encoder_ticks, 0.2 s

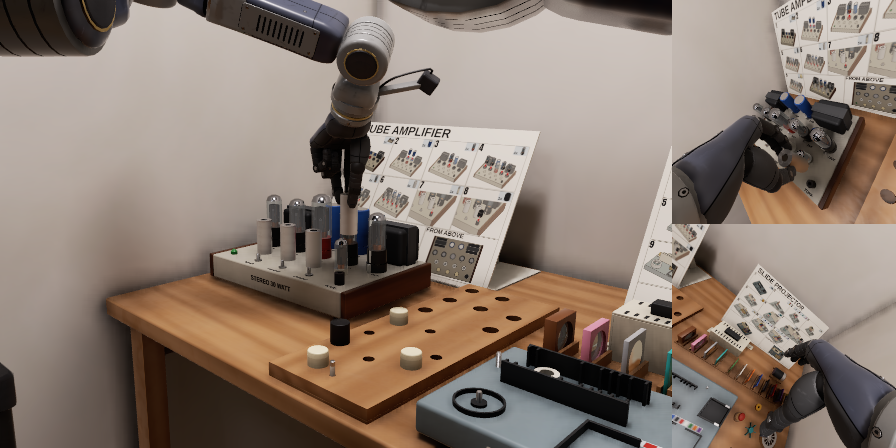R joints 65 79 -52 106 67 -98 27, 481 -313 331, 0 0 -100, 100 0 0, 96, tips 15 -12 123, 21 106 124, 4 106 125, -13 107 122, -28 104 102. L joints 38 103 -111 91 69 -84 116, 544 273 179, 0 0 -100, -50 -87 0, 20, tips 14 -29 124, 23 -65 125, 6 -63 125, -11 -43 56, -22 -42 51. Torso joints 619. Base. Camera -147 -355 342, 71 67 -22, 69 -73 0
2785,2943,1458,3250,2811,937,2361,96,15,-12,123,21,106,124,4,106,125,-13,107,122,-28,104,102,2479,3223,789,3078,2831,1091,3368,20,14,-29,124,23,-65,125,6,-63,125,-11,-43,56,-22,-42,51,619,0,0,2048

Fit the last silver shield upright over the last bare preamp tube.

2785,2944,1458,3250,2812,937,2361,96,15,-12,123,21,106,124,4,106,125,-13,107,122,-28,104,102,2489,3209,784,3038,2825,1095,3356,5,15,-42,121,22,-58,123,6,-57,123,-11,-42,56,-22,-42,51,619,0,0,2048
